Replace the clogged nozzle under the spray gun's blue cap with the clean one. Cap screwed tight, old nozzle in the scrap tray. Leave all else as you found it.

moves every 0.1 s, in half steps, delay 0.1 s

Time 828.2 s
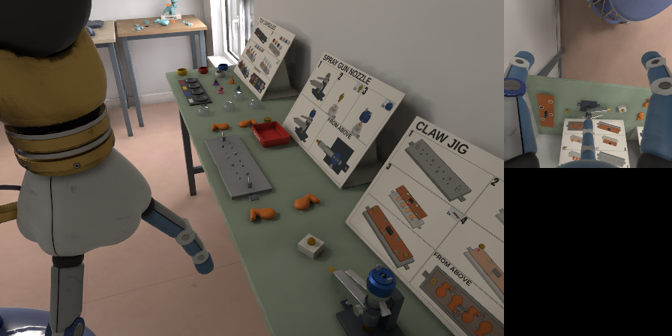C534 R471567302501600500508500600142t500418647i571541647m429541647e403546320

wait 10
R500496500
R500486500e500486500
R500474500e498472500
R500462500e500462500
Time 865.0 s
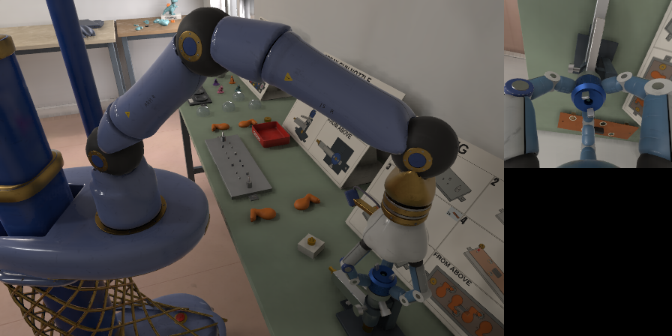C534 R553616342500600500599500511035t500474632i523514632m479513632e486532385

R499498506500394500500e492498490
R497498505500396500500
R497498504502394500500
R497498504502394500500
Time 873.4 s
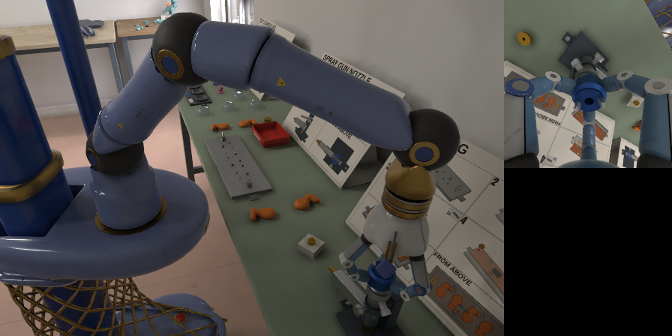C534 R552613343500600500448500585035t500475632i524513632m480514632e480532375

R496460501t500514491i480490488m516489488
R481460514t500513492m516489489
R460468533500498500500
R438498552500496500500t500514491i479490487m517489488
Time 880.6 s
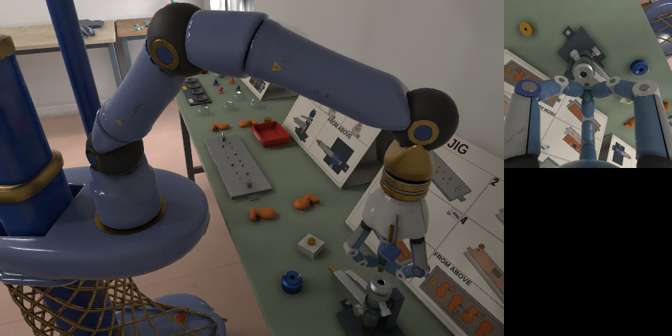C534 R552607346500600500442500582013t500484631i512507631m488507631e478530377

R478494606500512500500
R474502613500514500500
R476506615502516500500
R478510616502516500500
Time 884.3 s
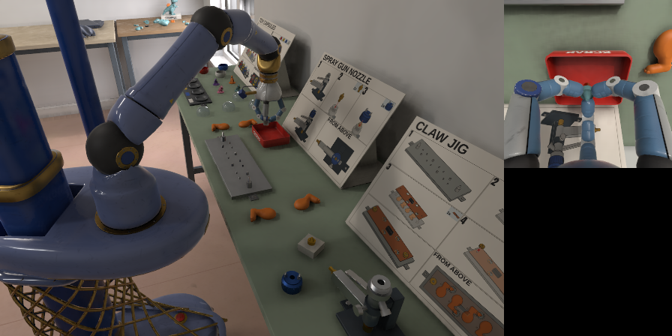C534 R517636527500600500521500598013t500484631i512507631m488507631e480544461

R500544502
R500530500
R500518500
R500508498
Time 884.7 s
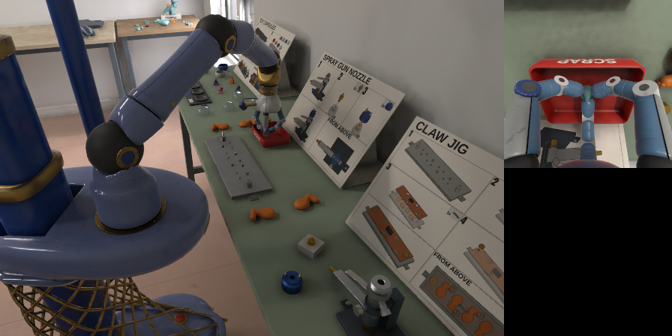C534 R517646528500600500521500598013t500484631i512507631m488507631e481549463

hold
hold
Rt500505497i492495494m507496495
R500500500t500502499i497498498m503498498
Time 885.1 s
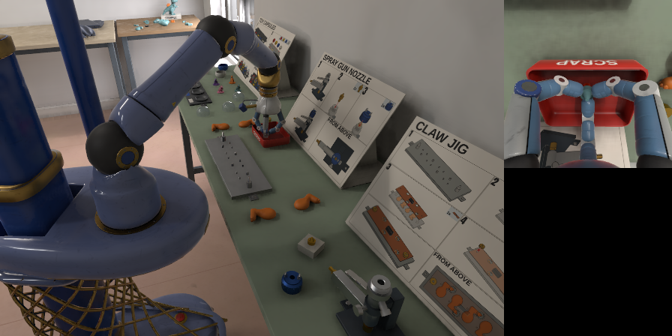C534 R517647527500600500521500598013t500484631i512507631m488507631e481549463

Rt500499500i501500500m499500500
R500496498t500499500i501501500m499501500
R500478498t500498500i502501500m499501500
R501458496t500498500i502501500m498501500
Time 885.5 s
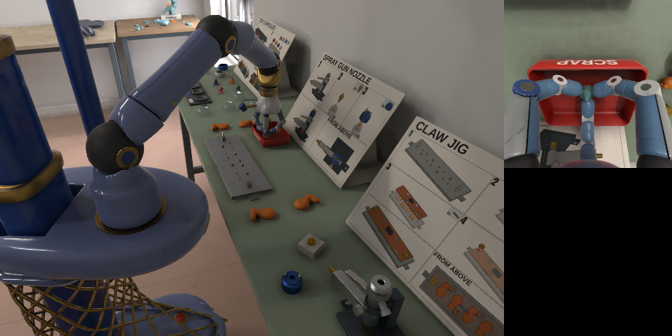C534 R517646527500600500521500598016t500483632i513508631m486508631e481549463

R503452474500502500500t500497500i503501500m497502500
R507458448i503502500
R513468419500504502500i503502501m497502501
R515476399500504502500
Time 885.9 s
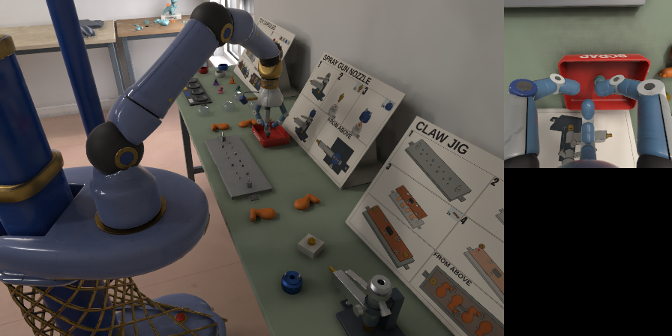C534 R518637520500600501522499598022t500480632i516509631m484509631e480541457

R516484387500504500500t500500501
R516488385498504500500i501500501
R518492385498506502500
R518496385498506502500
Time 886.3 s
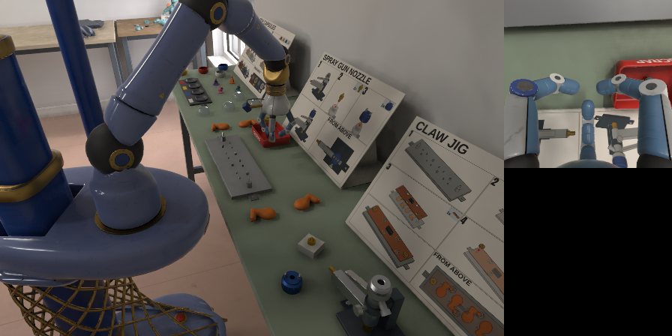C534 R521633495501600501525499597025t500479633i518510632m482510632e478529442

R516496383498504502500
R516498387500504502500
R518500387500506502500
R518500383
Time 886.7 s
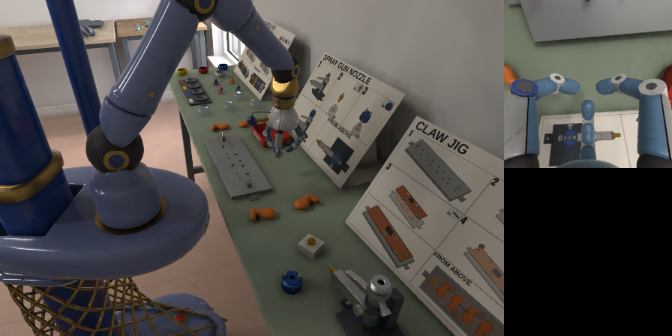C534 R525633470500600501529499596025t500479633i518510633m482510632e475522429

R516500385498504500500
R516500387498506500500
R516500387498506502500
R518502387498504502500
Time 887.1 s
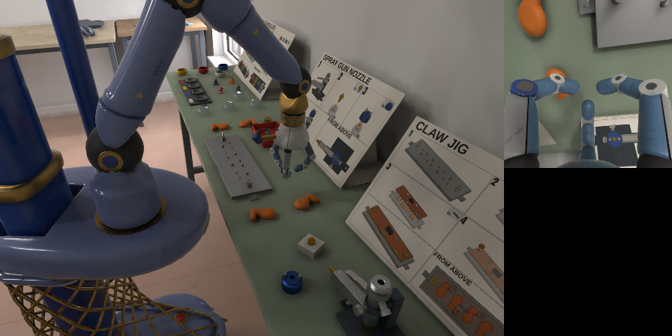C534 R528633444500600501532499595025t500479633i518510633m482510632e472518418

R518502387500504500500
R516504385500506500500
R516506385
R518506387498504500500
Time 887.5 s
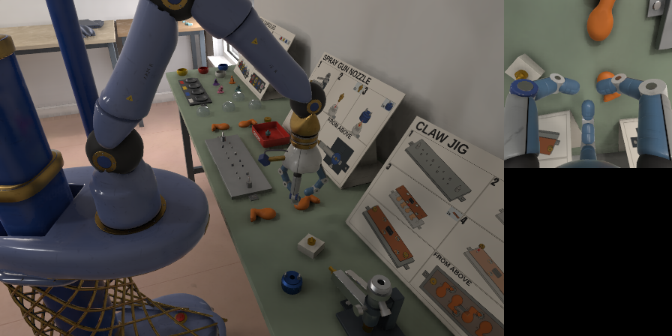C534 R532634419500600501536499593025t500479633i518510633m482510632e471517408

R515506401498506500500
R512508415e511508478
R509512437498504500500
R507512458
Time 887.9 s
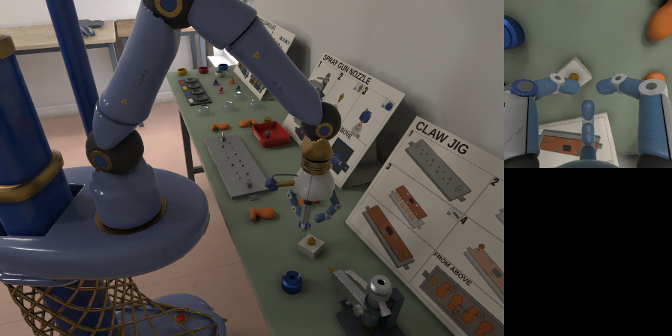C534 R534636398500600500538500592025t500479633i518510633m482510632e473518401

R505508478
hold
R500500500500500500500
hold
hold
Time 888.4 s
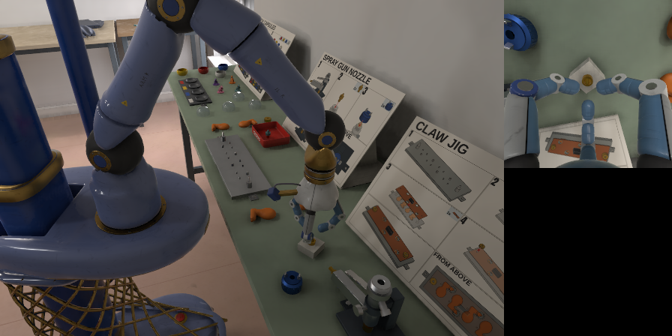C534 R535637394500600500539500592025t500479633i518510633m482510632e475520399

R502526500
R504550501
R504546499
R500528500
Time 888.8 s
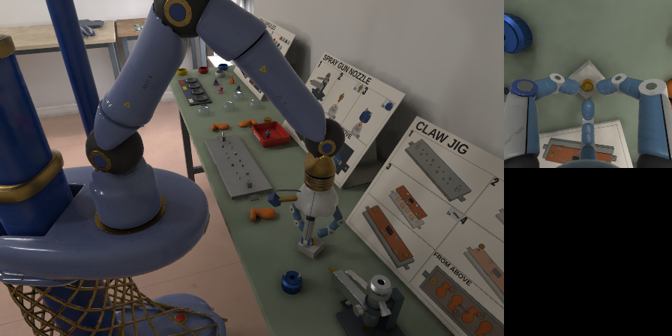C534 R535643394500600500539500592025t500479633i518510633m482510632e478522398

hold
R500504500t500499500
R500504500
Ri501501501m499500501
Rt500502501i498499501m501499501
Rt500504501i496498501m503498501
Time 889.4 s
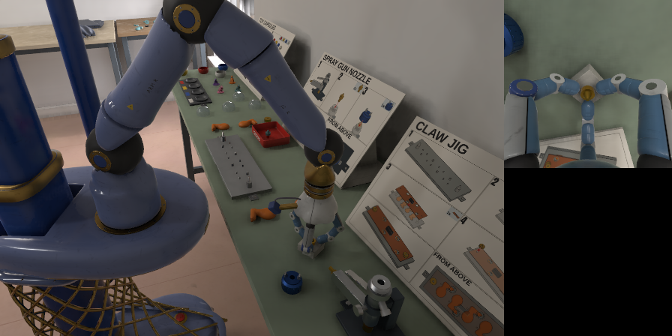C534 R536646394500600500539500592025t500479632i518510632m482510632e480524398

Rt500504501m504498501
Rt500504500i496498500m504498500
Rt500504500i496498500m504498500
Rt500499500i500500501m504498500
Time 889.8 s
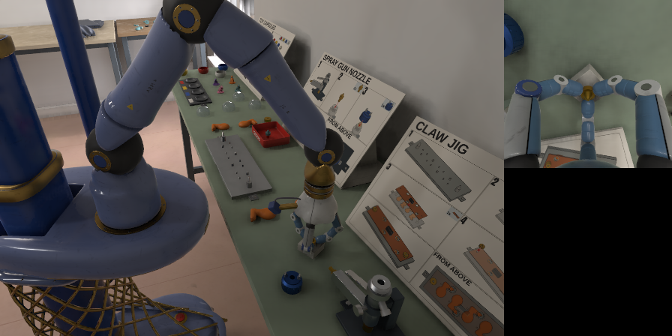C534 R536646394500600500539500592016t500484632i514508632m486508632e480523398

Rt500501499i496498498m504498498
Rt500505496i492495494m508496494
Rt500509494i488493491m511494491
Rt500508495i489494492m510494493
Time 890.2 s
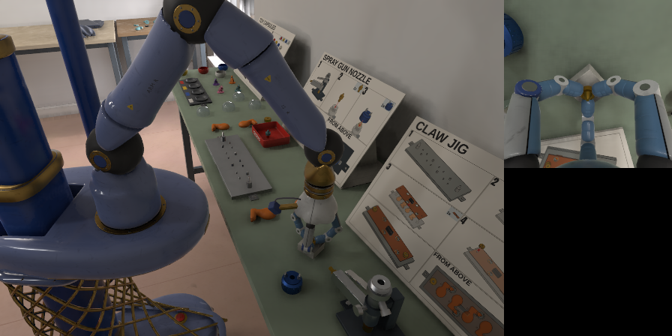C534 R536646394500600500539500592013t500485631i513507631m488507631e480524398

R500500500t500507496i489494493
R500494500
R500484500
R500472500
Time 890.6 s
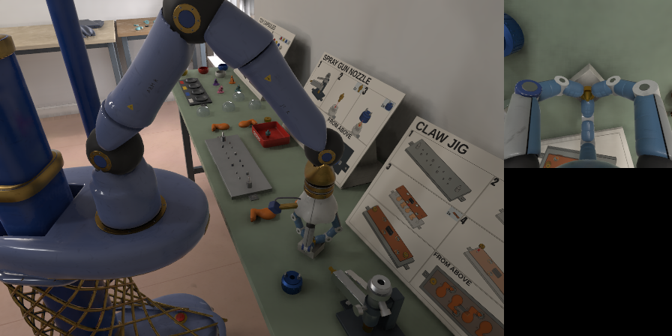C534 R536645394500600500539500592013t500485631i512507631m488507631e480523398

R500462498
R504450489500494500500
R507440475500484500500
R516436452500476500500
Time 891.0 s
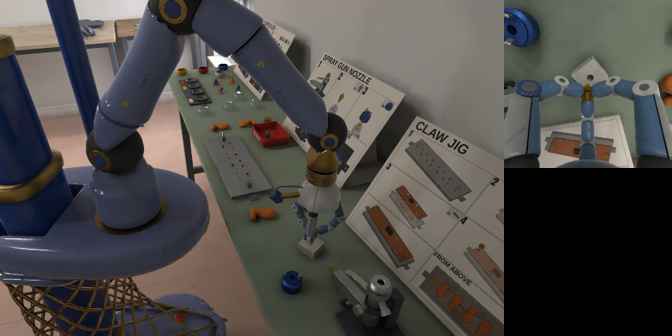C534 R536636392500600500536500593013t500485631i512507631m487507631e475520398

R525436432500470500500
R527438420502466502500
R528442416500466502500
R530446414500464500500
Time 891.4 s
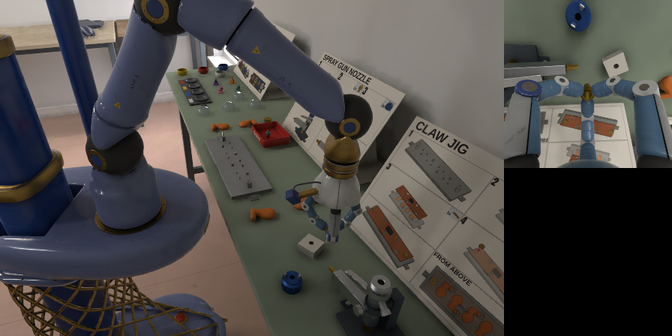C534 R541622377500600500514500599013t500485631i512507631m487507631e472519393

R531450412500464500500
R531454410500466500500
R531454410500466500500
R527462420500466500500
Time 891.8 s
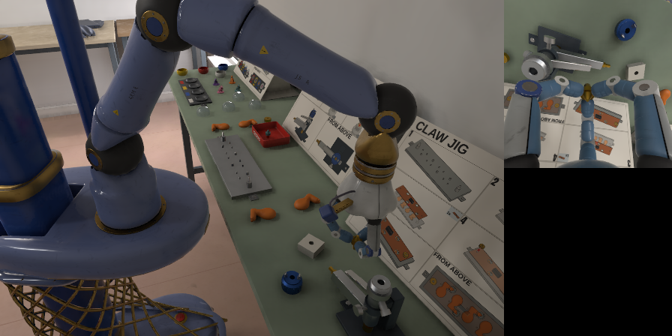C534 R547611358499600501487499599013t500485631i512507631m487507631e474523385

R523472431498466498500
R519486447498474498500
R514496464498482500500
R508502481500490500500
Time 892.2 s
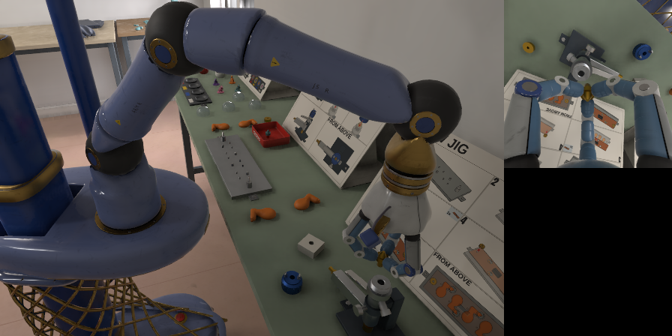C534 R552606344500600500465500594013t500485631i512507631m487507631e478529377

hold
hold
R500500502498500500500
hold
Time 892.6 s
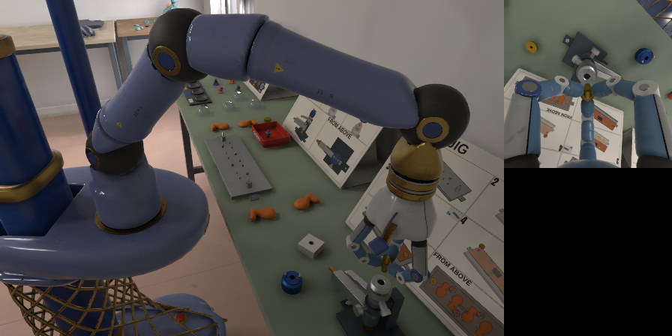C534 R552606342500600500462500593013t500485631i512507631m487507631e479531375

R500498500
R500502500
R500518498
R500534498
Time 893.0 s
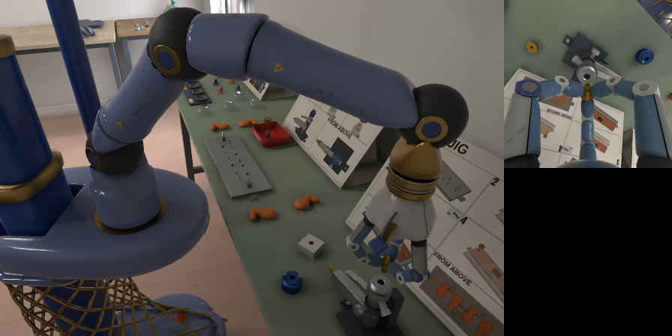C534 R552607342500600500462500593013t500485631i512507631m487507631e479531375

R500534498
R498526500
R498524500
R500524500
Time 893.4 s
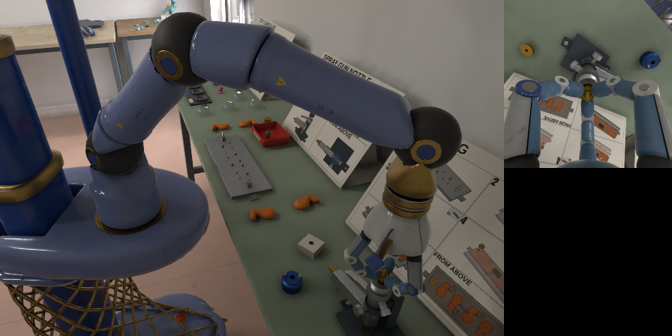C534 R552614342500600500462500593013t500485631i512507631m487507631e480532374

R500514500
hold
Ri490493492
hold
Rt500505497i492495495m508496495
Rt500502499i497498498m503499498
R500500500t500499500i500501500m499500500
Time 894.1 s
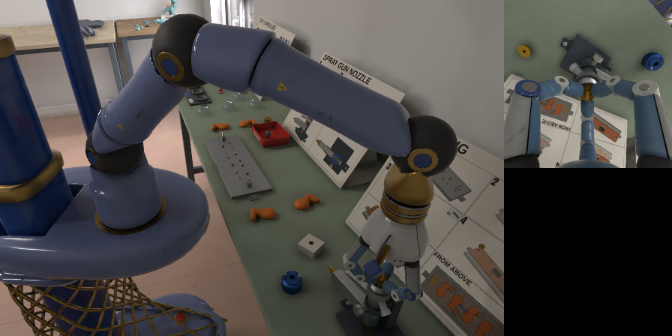C534 R552616342500600500462500593013t500485631i512507631m487506631e480533374

Rt500499500i501501500m499501500
R500496500t500498500i502501500m499501500
R500478500t500498500i502501500m498501500
R498458502t500494500i506503500m495503500
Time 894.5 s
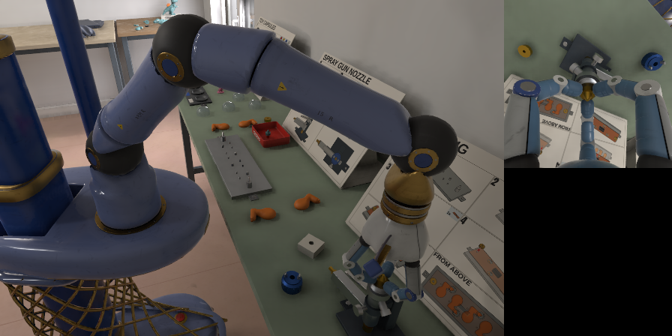C534 R552615342500600500462500593017t500483631i514508632m486507631e480533374

R490444510500498500500t500489502i510506501m490506501
R475446521500494500500t500486504i514508504m487508504
R451484541500490500500t500489503
R428526559502488500500m494504502
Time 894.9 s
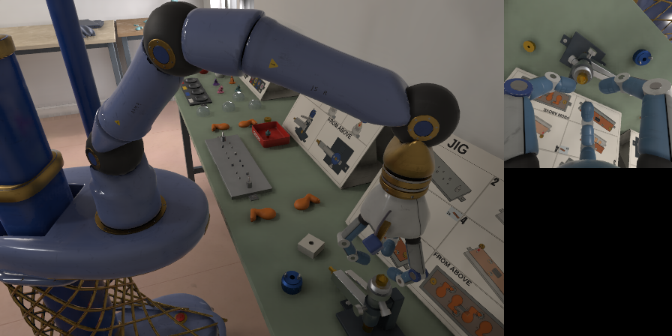C534 R550605344500600499460501592038t500472634i523513633m477513633e476528377

R424554562502486500500m497502501
R428568560500486502500
R433576555500486502500
R436580552502486500500
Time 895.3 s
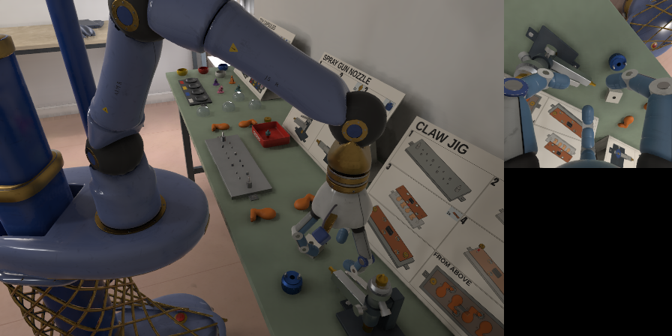C534 R535615358500600499451501587051t500466635i529517635m471517635e465518384

R446576542502486500500
R460570533500488500500
R477558522500490500500
R487542512502492500500
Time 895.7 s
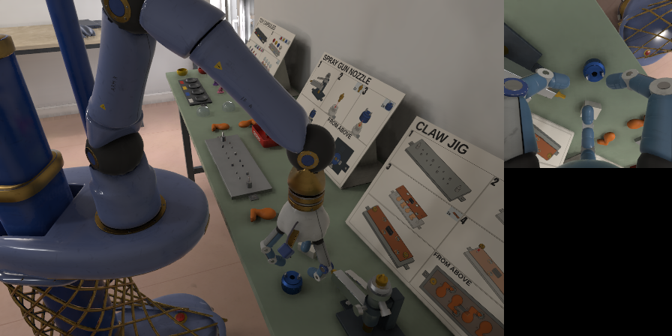C534 R523632367500600500443501582052t500466635i529517635m471517635e463517385

R495522503
hold
hold
R500498500
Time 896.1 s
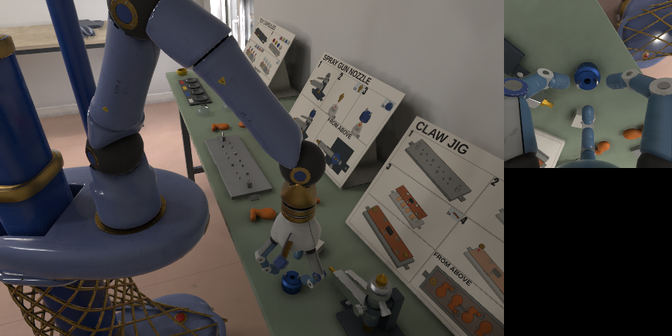C534 R522638369500600501440500580052t500466635i529517635m471517635e465518384

R500504500
R500528500
R500552500
R500552500
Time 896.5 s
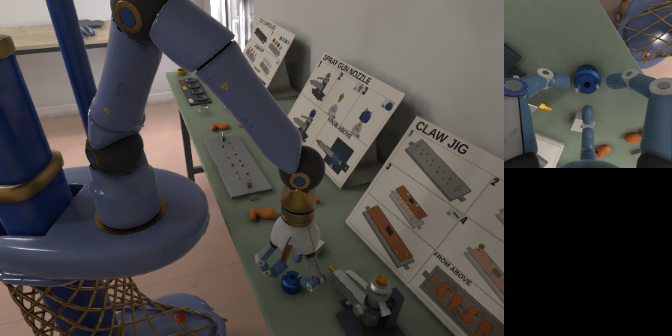C534 R522642369500600501440500580052t500466635i529517635m471517635e467519383

R500538500498500500500
R500518500
hold
hold
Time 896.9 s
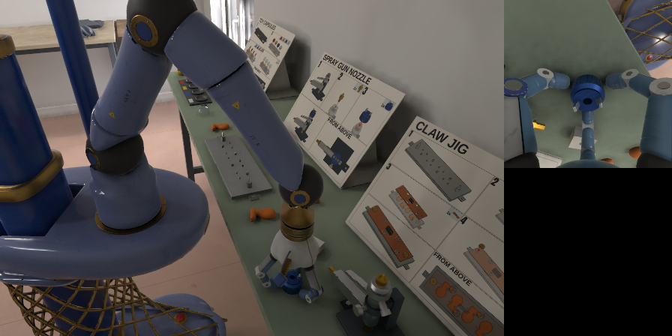C534 R522649369500600500440500580052t500466635i529517635m471517635e472523381

hold
hold
Rt500506497i496498497m504498497
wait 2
Rt500501500i497498499m504498499
Ri496497500m505498500
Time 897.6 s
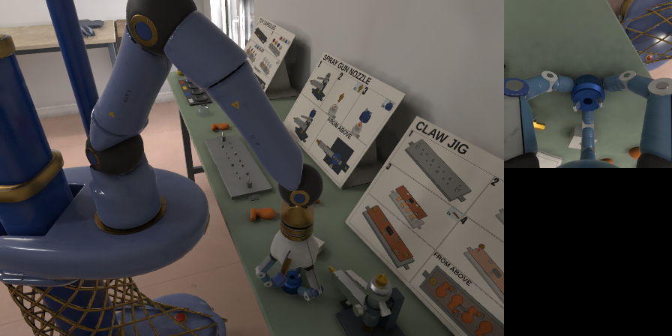C534 R522649369500600500440500580043t500471632i526515633m474515633e472523381

Ri496497500m504498500
Rt500504500i498499500m500499500
Rt500506500i500501500m499500500
Rt500507496i490495494m510494494
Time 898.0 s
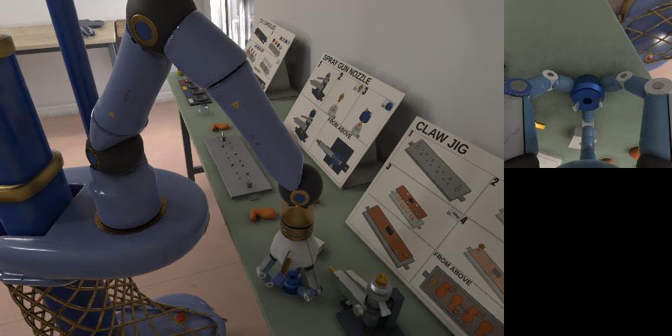C534 R522649369500600500440500580038t500472633i523513633m476513633e472523381

Rt500513492i480488486m521488486
Rt500518488i474484479m527485479
Ri475485481m525486481
Ri474486481
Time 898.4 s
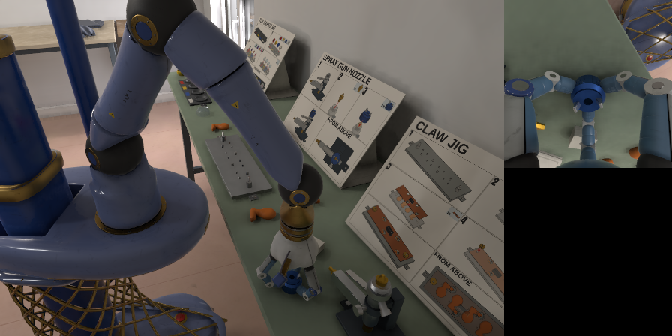C534 R522649369500600500440500580035t500474632i523512632m479513632e472523381

hold
R500492500i474487481
R500476500
R500458498500498500500
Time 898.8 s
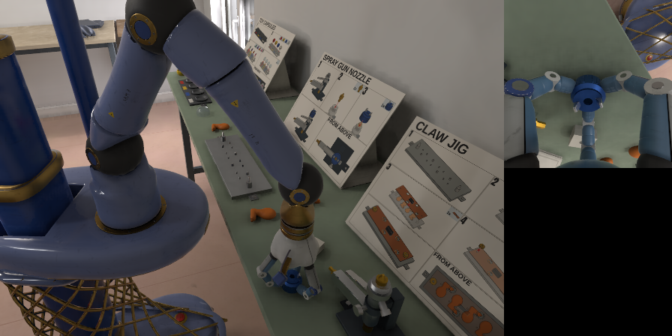C534 R522648369500600500440500580035t500474632i523512632m479513632e471523381

R502442498
R508424493500498500500
R517410487502496500500
R527406477502496502500
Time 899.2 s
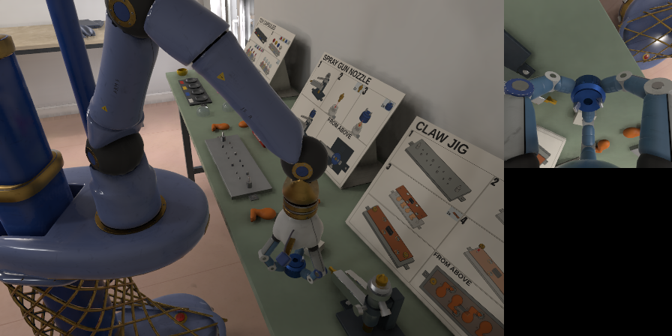C534 R523634368501600499438501579035t500474632i523512632m479513632e464518384

R539408469500496502500
R549416459500496500500
R560426449502496500500
R569440443502496500500
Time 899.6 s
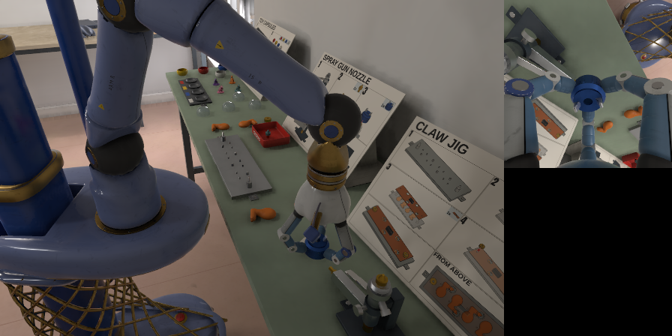C534 R532614360500600500436500577035t500475632i523512632m479513632e461516385

R574450440500494500500
R572464441
R565480444498496500500
R552500456498496500500
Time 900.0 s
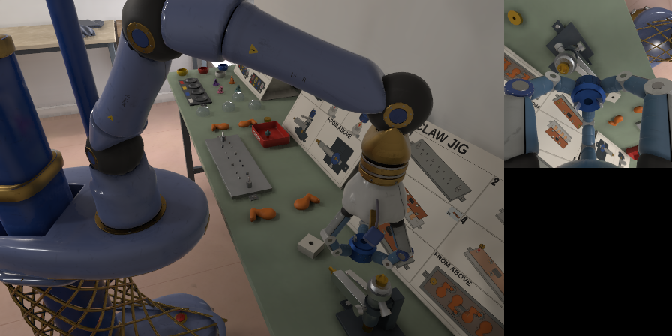C534 R547604347500600500433500575035t500475632i523512632m479513632e471524378

R532520474
R515524489500498500500t500518488i473488481m525487482
R505512497
hold
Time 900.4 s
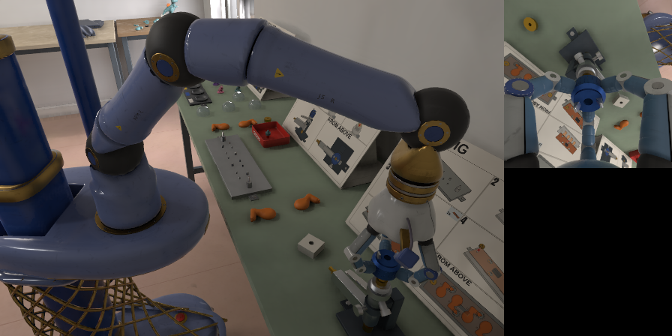C534 R552607342499600501432499573035t500475632i523513632m479513632e478532373

R500500500498500498500
hold
hold
R500518498
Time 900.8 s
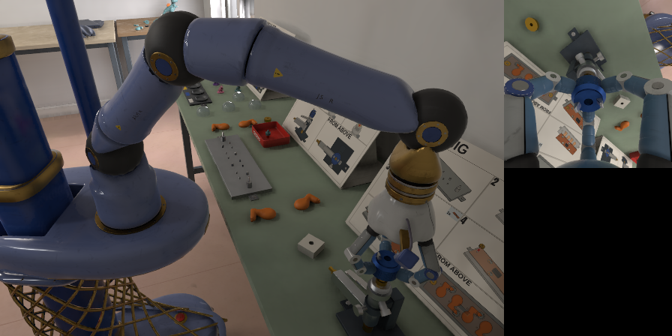C534 R553607342500600500432500573035t500475632i523513632m479513632e478532373

R502536498498500498500
R502536498
R500524500
R500516500
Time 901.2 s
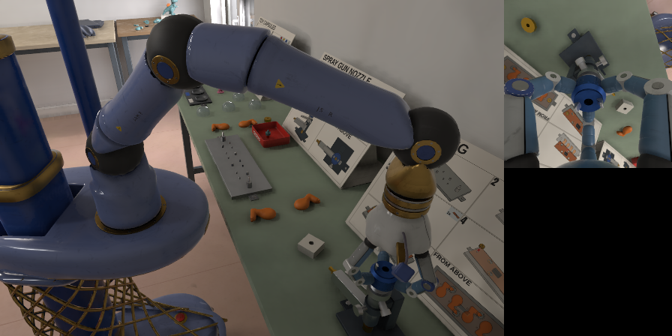C534 R553614342501600499432501573035t500475632i523513632m479513632e479532372

R498512500500502500500
R500506500500516500500
R500502500500538500500
R500504500500568500500
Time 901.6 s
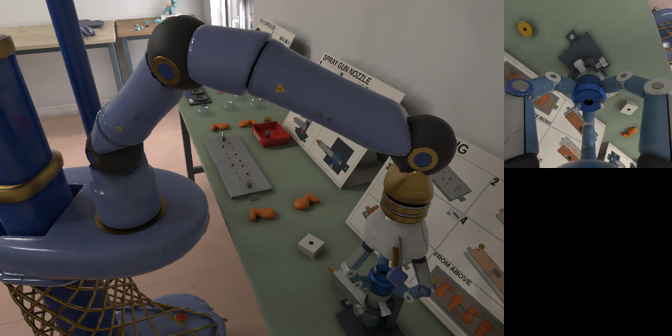C534 R553615342501600499438501579035t500475632i523513632m479514632e479533372

R500504500500596500500
R498502500500608500500
R498502500500612502500
R498504500500612502500
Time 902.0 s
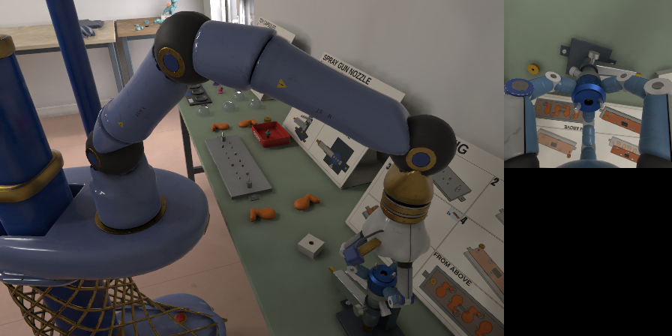C534 R553615342501600499504501600035t500475632i523513632m479514632e481532376

R498502500498610500500
R498502500498612500500i472488481
R498502502500612502500
R498502502500612502500
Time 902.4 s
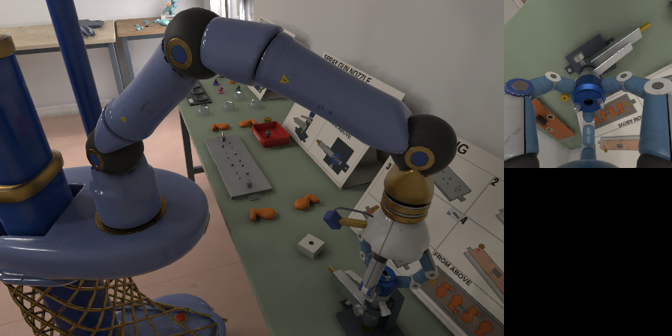C534 R553616342500600499577501564035t500475632i523513632m479514632e483532380

R500502502500610500500
R500502502500610500500
R500502502500610502500
R500502502500612502500
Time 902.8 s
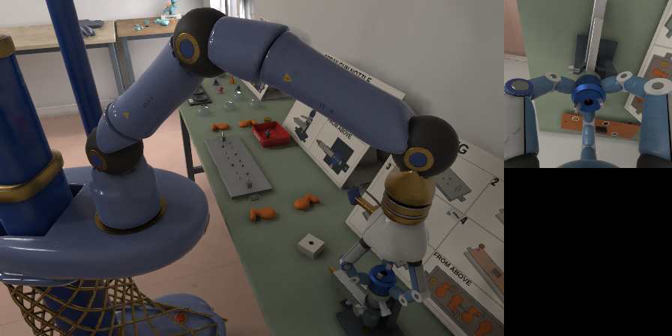C534 R552616342499600500599501486035t500475632i523513632m479514632e486532384

R500502502500610500500
R500502502500610500500
R502502502500610502500
R502502502500612502500
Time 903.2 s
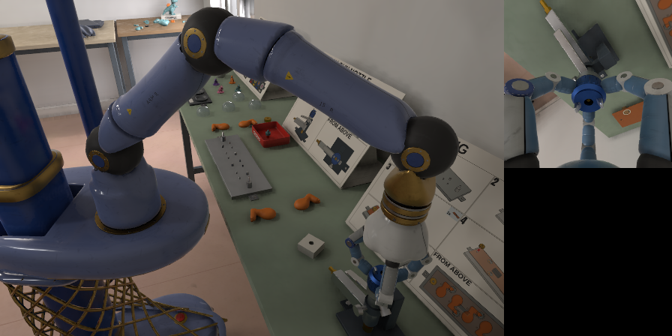C534 R552616342500600501556501417035t500475632i523513632m479514632e488533387

R502502502500610500500
R502502500500610500500e515510524
R502502500500610500500
R502502500500612500500
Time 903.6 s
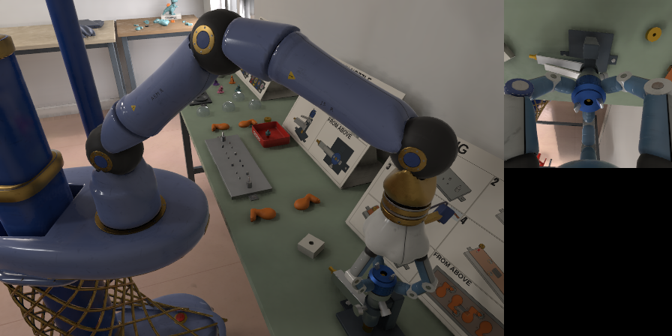C534 R552616342500600501477501403035t500475632i523513632m479514632e491534392

R502502500500610500500
R502502500500612502500
R502502498502610500500
R502502498500610500500
